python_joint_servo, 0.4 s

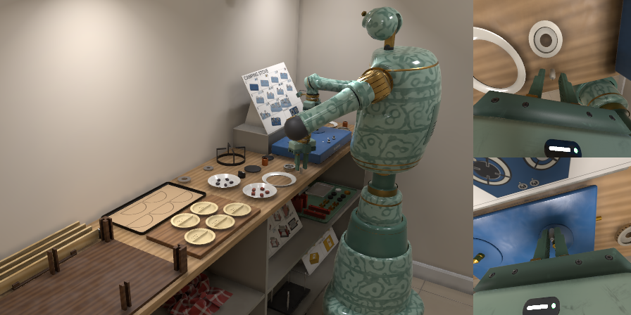R joints 39 48 -40 104 102 -125 89, 432 -304 954, 0 0 -100, -13 -99 0, 11. L joints 63 38 -94 117 87 -98 75, 330 136 892, 0 0 -100, -61 -79 0, 28. Torso joints 416. Base. Camera -263 2016 1706, 40 -84 -37, -90 -43 0
right.servo_j([0.676, 0.836, -0.703, 1.823, 1.773, -2.178, 1.554])
right.gripper.move(0.011)
left.servo_j([1.093, 0.671, -1.634, 2.049, 1.525, -1.710, 1.304])
left.gripper.move(0.028)
torso.move(0.416)
base.move(0.000, 0.000, 0.000)

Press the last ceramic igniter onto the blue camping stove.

right.servo_j([0.641, 0.816, -0.696, 1.794, 1.706, -2.133, 1.504])
right.gripper.move(0.000)
left.servo_j([1.067, 0.666, -1.637, 2.019, 1.490, -1.685, 1.286])
left.gripper.move(0.000)
